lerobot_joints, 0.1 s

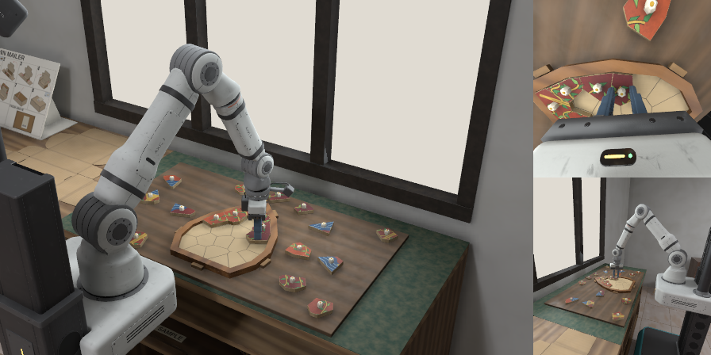R joints 13 39 115 0 25 48, 525 -104 790, 0 0 -100, -87 -50 0, 26. Torso joints 476. Base. Camera -787 -958 1849, 74 46 -49, 53 -85 0
{"j1.pos": 12.6, "j2.pos": 39.4, "j3.pos": 115.1, "j4.pos": -0.4, "j5.pos": 25.4, "j6.pos": 47.7, "grip.pos": 24, "t1.pos": 476.3, "forward.pos": 0.0, "left.pos": 0.0, "turn_left.pos": 0.0}

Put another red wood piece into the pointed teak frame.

{"j1.pos": 12.5, "j2.pos": 38.0, "j3.pos": 114.8, "j4.pos": -0.4, "j5.pos": 27.1, "j6.pos": 47.5, "grip.pos": 24, "t1.pos": 476.4, "forward.pos": 0.2, "left.pos": 0.0, "turn_left.pos": 0.0}
